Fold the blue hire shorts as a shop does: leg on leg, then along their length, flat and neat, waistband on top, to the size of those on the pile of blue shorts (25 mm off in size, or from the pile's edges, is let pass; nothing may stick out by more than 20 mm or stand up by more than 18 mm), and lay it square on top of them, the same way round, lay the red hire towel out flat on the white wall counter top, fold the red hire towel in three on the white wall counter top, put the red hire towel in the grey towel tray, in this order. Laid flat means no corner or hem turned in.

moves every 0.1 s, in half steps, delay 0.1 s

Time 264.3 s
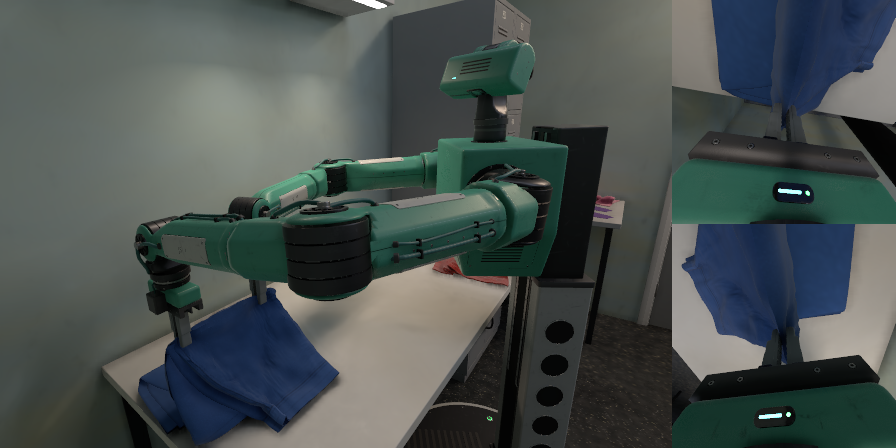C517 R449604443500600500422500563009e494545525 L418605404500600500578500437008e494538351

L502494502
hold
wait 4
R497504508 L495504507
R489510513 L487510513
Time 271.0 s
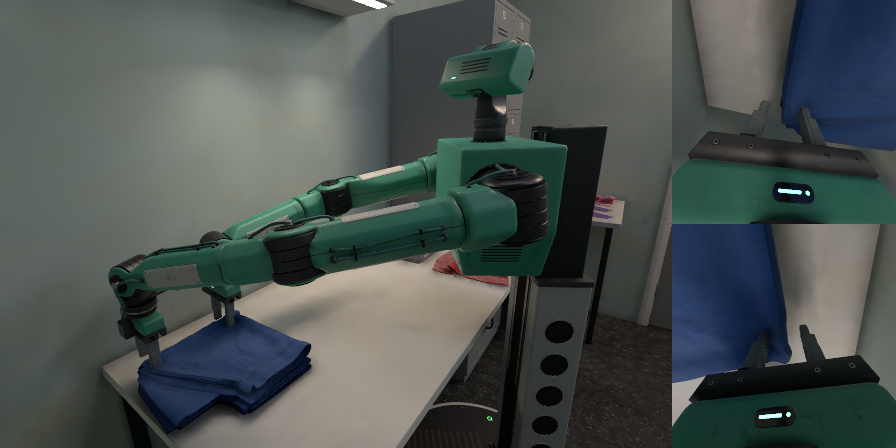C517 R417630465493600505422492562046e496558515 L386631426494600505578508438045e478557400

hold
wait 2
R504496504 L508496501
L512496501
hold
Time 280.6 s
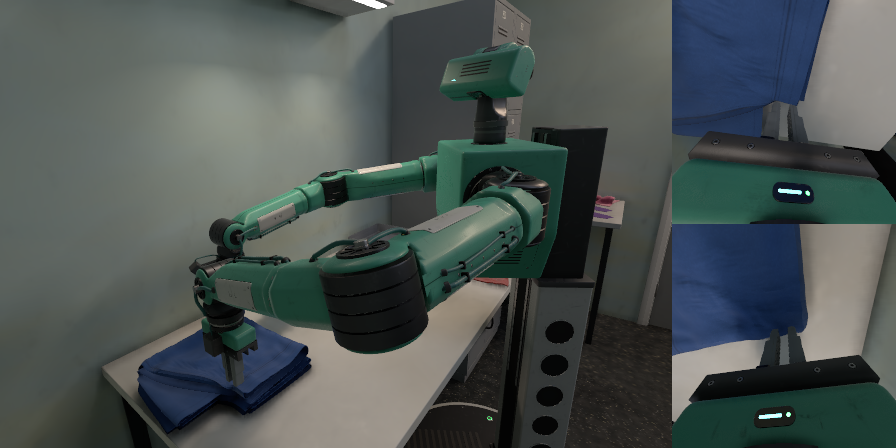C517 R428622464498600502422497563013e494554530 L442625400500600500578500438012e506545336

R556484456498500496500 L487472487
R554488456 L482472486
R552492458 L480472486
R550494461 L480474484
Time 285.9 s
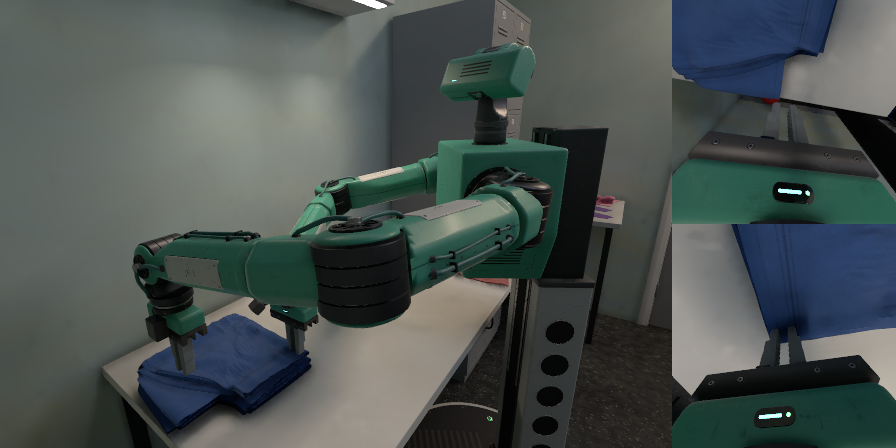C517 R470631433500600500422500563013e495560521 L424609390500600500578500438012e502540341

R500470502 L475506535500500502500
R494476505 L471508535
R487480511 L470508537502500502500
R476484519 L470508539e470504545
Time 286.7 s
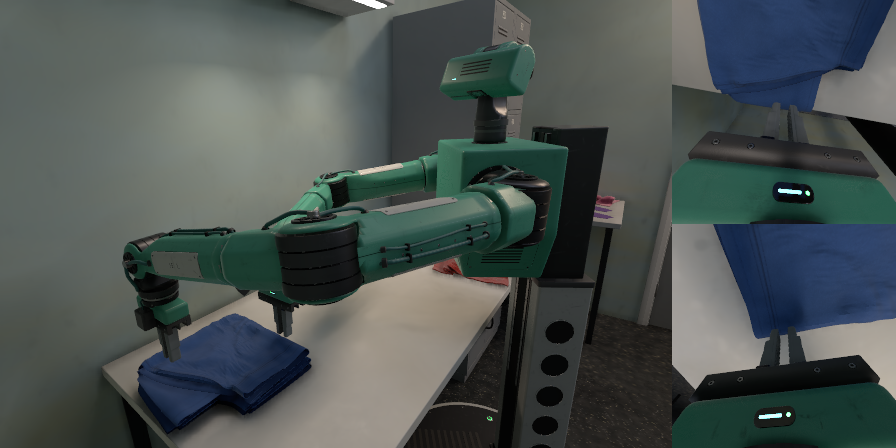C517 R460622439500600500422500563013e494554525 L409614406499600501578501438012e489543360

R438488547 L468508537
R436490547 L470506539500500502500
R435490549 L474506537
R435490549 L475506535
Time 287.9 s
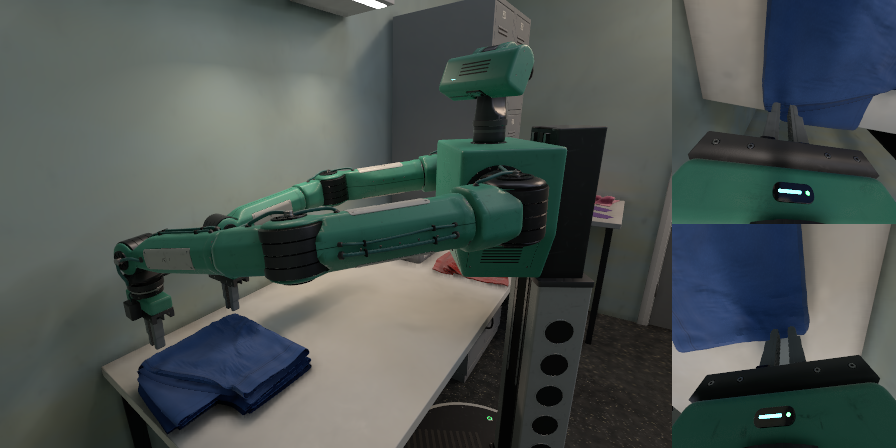C517 R425618462500600500422500563013e494553525 L394619422498600502578503437012e480548383

hold
hold
hold
R512500499500500500508 L502496502500490500503
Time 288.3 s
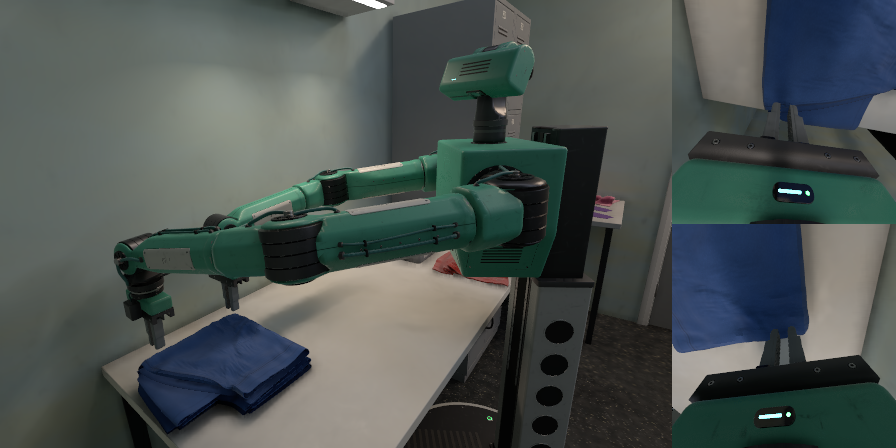C517 R425618462500600500422500563013e494553525 L394619422497600502578503437012e480548383

R520506496500500500516 L502496502500482500505
R526510495 L504498502500478500500e494498517
R528512495500500500507 L504498502500476500500
R528514497 L502496502500474500500
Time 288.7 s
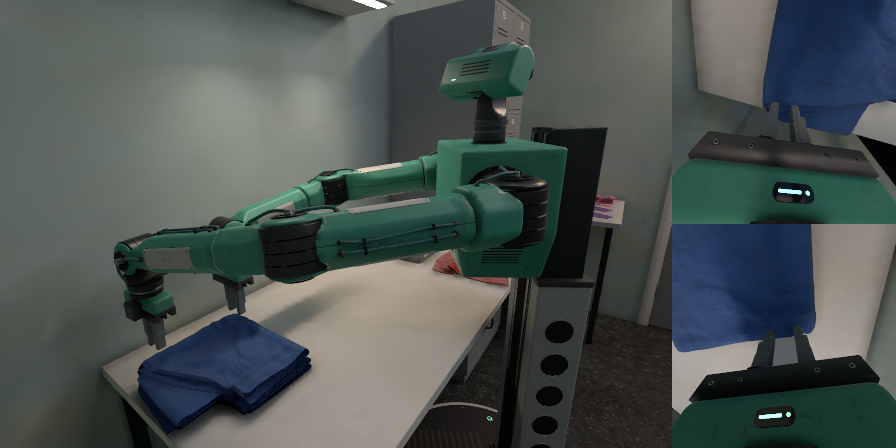C517 R429620461500600500422500563035e494553527 L394619422497600501585503448017e480548384

R526516497500500500508 L504498502500474498504
R522516498 L504498502500472498500
R516516498 L504498502500470500500
R510518501 L504498502500468500500
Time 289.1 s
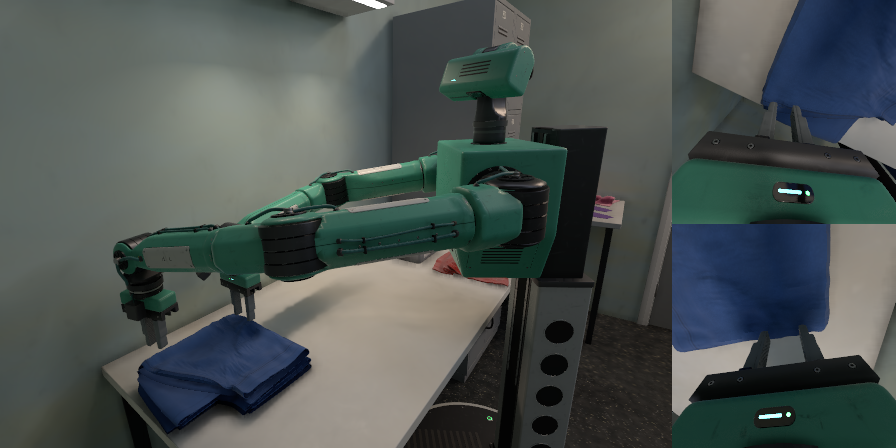C517 R433624460500600500422500563044e494555530 L394618422498600501594502467021e480547385

R504520502 L504498502500468500504
R502522504 L502498502500468498500
R504522504 L502498502500468498500
R504520502 L502498502500468500500
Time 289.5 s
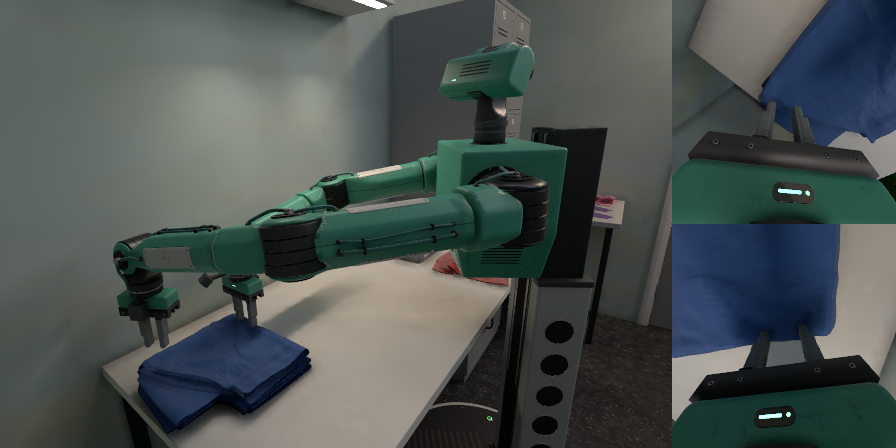C517 R434629460500600500422500563044e495558530 L394619423499600501600501490025e480548385

R502518502 L504496502500468500504e497498514
R502514500 L504498500500468500500
R502510502 L502498502500468500500
R504506502500500500497 L502500502500468498500
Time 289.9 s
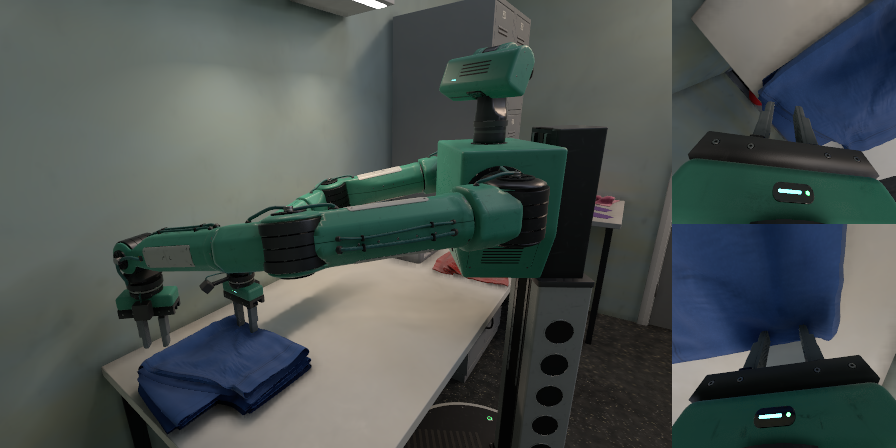C517 R434633460500600500422500563044e495560529 L394619422499600500599501515029e479547386

R504506502500500500509 L502498502500468498505
L502498504500470500500
R502502504 L502498504500470500500
R502496502 L502500502500472500500
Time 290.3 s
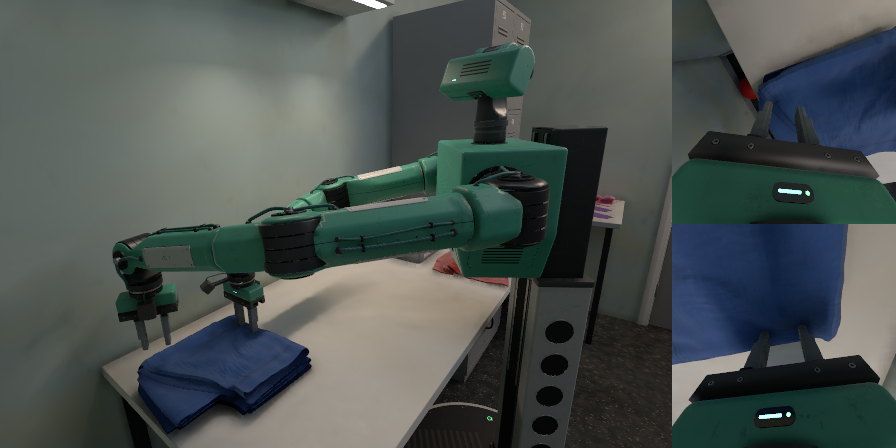C517 R434633460499600500422499562042e495560529 L394619423499600500593501537034e479548387

R504486502 L502500502500474500504
R506470499 L502498502500474500500
R506460499 L502496502500476500500
R506462499 L504496502500478500500
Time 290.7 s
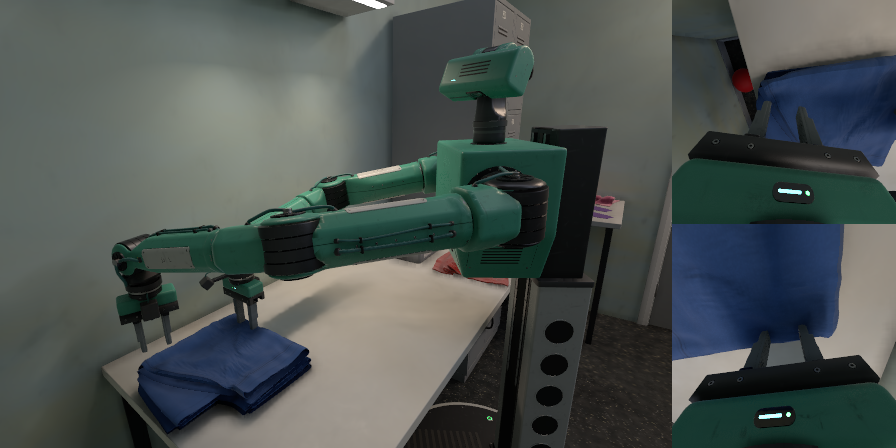C517 R434629460500600500422500563043e495558530 L393619423500600500583500555038e479548388

R508472497 L504498502500480500504e494500521
R517486490 L502500502500482500500
R526494481 L502500504500484500500
R541498470 L505502510500486500500
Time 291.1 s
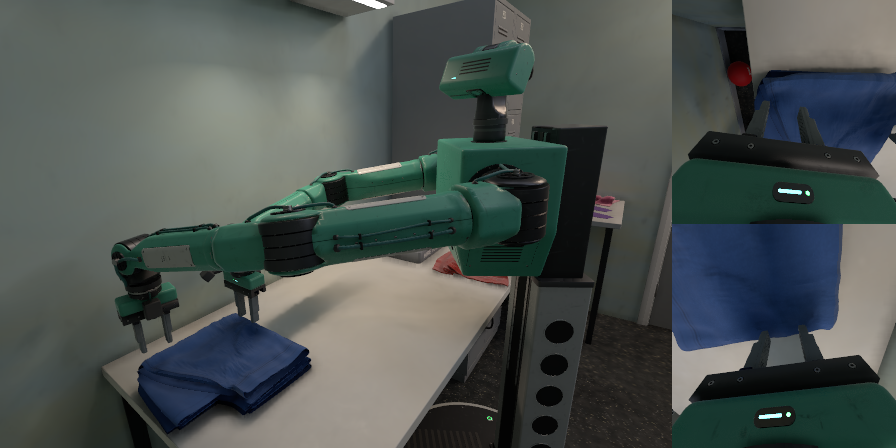C517 R437624458500600500422500563043e494555531 L393620423500600500574500567042e479547389

R550498461 L506502517500486500500
R554498458 L509504527500488500500
R554498460 L512508535500488500500
R545500467 L512512539500490500500
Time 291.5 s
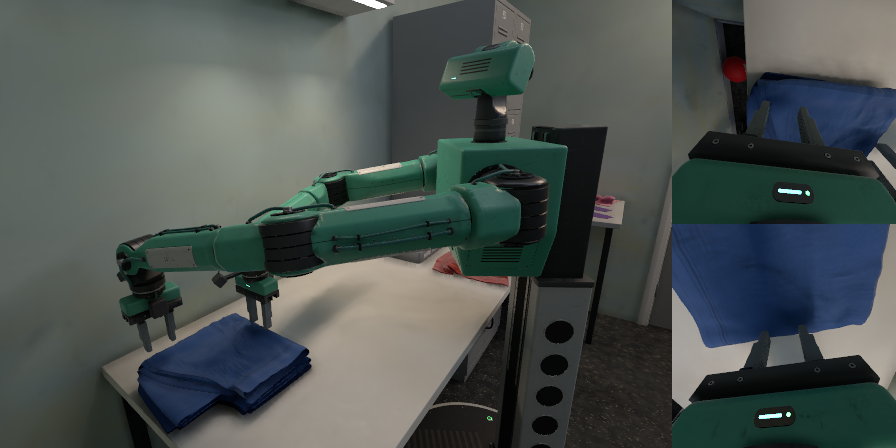C517 R448624448499600500422499563043e494555529 L394621428500600500567500575042e478549392

R532502477 L512512535500492500500
R519506488 L511514529500494500500
R510510497 L510514521500496500500
R504518502 L507516511
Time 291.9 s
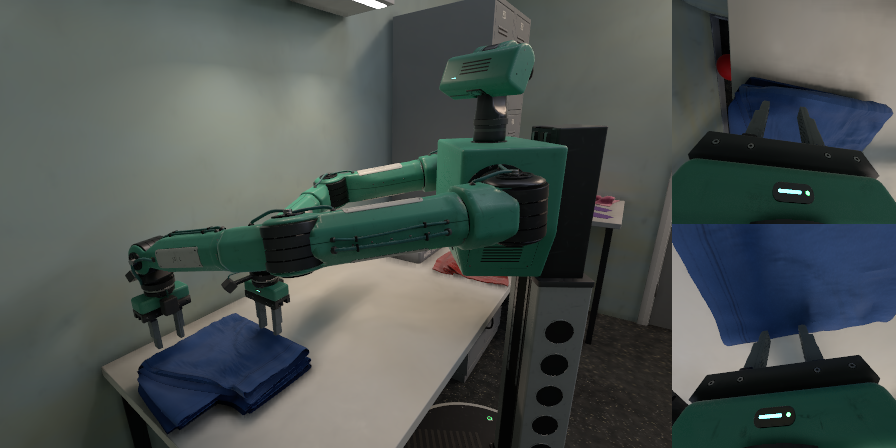C517 R453626445500600500422500563043e495555528 L395625434501600500563499578042e478550394

R504524502 L505518506
R504526502 L504524502
R504524500 L504526502
R502520500 L504524504
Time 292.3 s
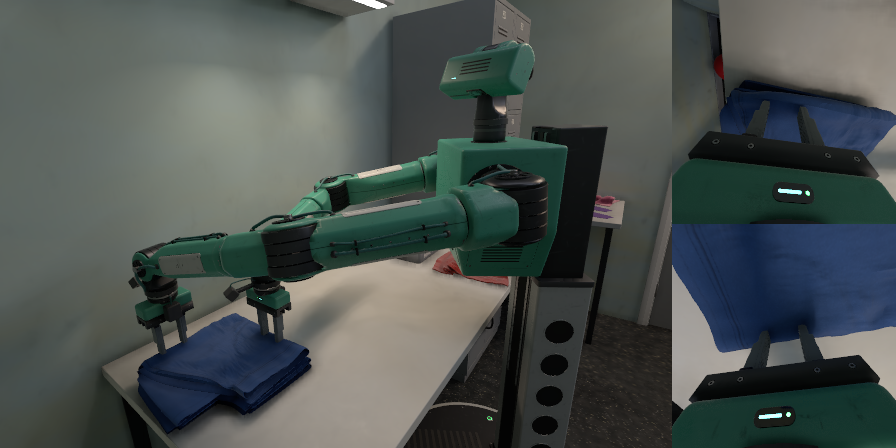C517 R453632445500600500422500563043e495559527 L396630435501600500563499578042e478554396

R502514502 L504520504
L504516502
L504512500
L504506500
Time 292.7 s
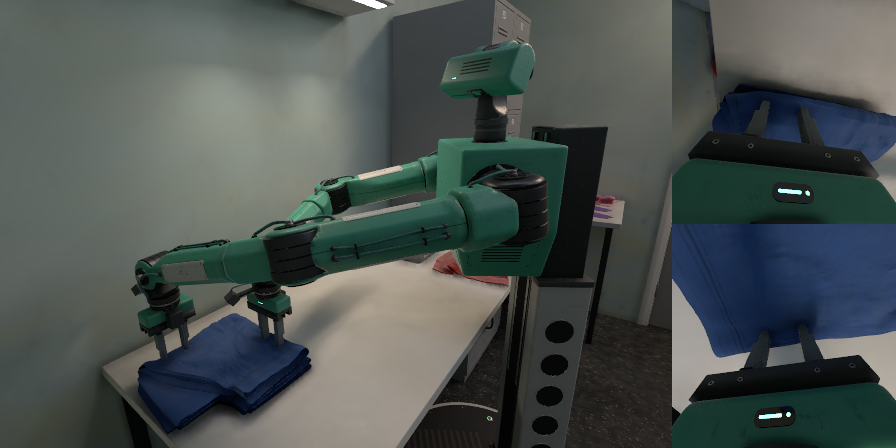C517 R453633445500600500422500563043e495560526 L396634435500600500563500578042e478556398

R502502502
R502496502
R502488502 L504500500
R504474502 L506492499
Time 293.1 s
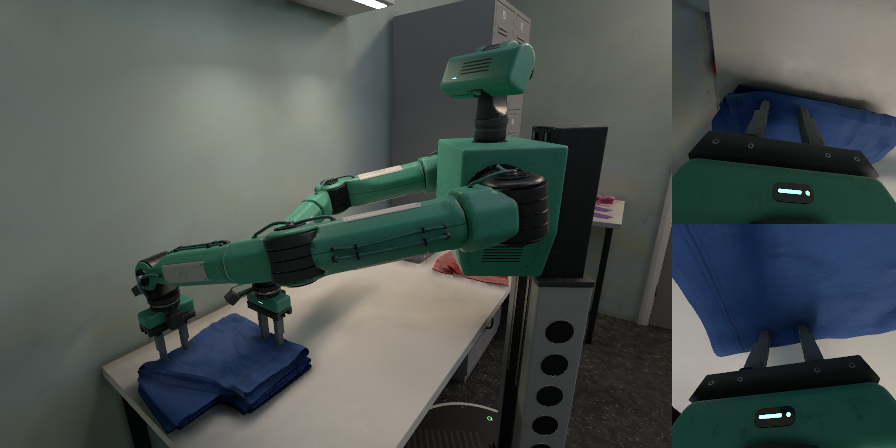C517 R453633445500600500422500563043e495560526 L396634435500600500563500578042e479557398

R504462502 L506480501e498488504
R504458502 L506466501e496480502
R507460505 L506456501
R511464511 L506458503
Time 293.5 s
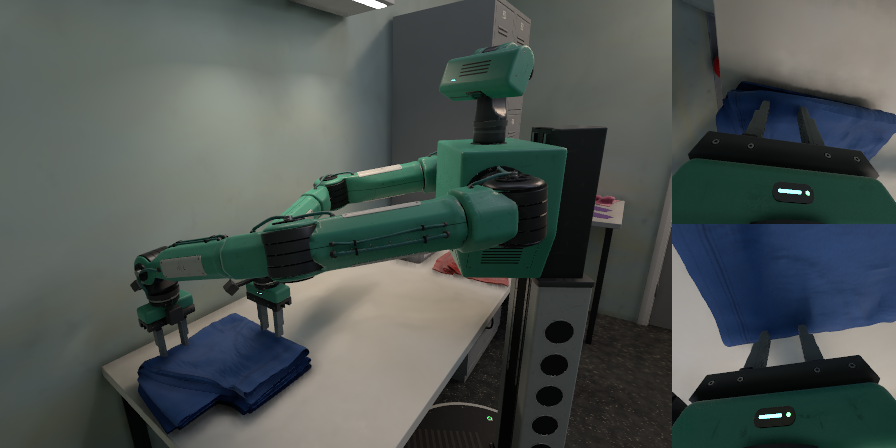C517 R454626445500600500422500563043e495557528 L396630435500600500563500578042e478554396

R518468514 L507470505
R527468525 L511482511
R538468536 L518492516
R547468545 L527498529
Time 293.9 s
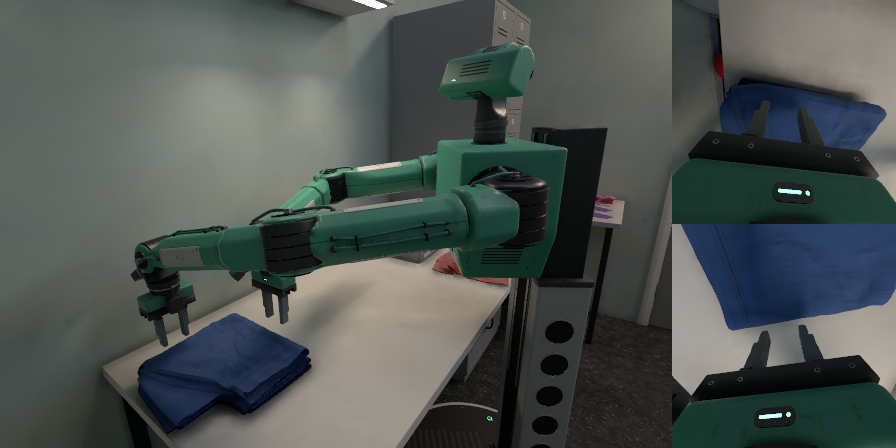C517 R458619449500600500422499563043e494553533 L397625437501600500563499578042e478550394

R554468553 L534498541
R558470556 L541496548
R562470560 L544496552e501492506
R562472560 L543498550e499492510
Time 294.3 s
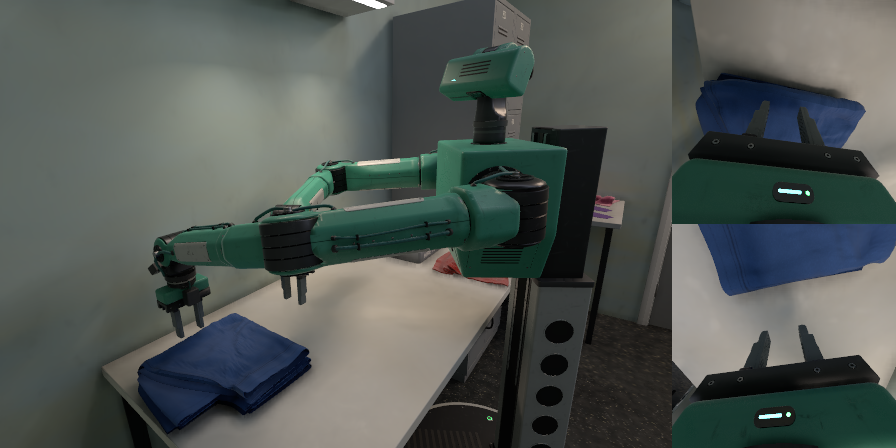C517 R469613460499600500422499563043e495548548 L404625446500600500563500578042e478549392

R560474560 L539498546e499498512
R558478556 L532498535e499498512
R553482551 L523500524e499500512
R547484543 L513504513e499508510
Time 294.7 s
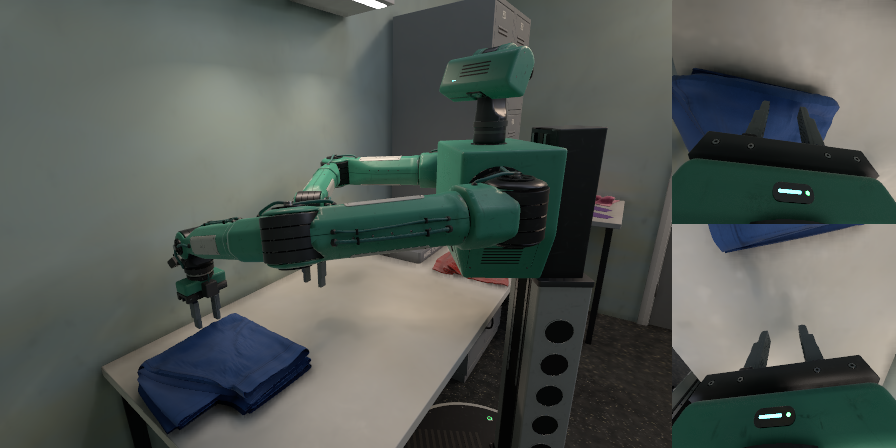C517 R481608473499600500422499563043e499545563 L411625454500600500563500578042e478547393

R538488534 L507512505500500500500
R522494520 L504520502
L502526502
L502530502
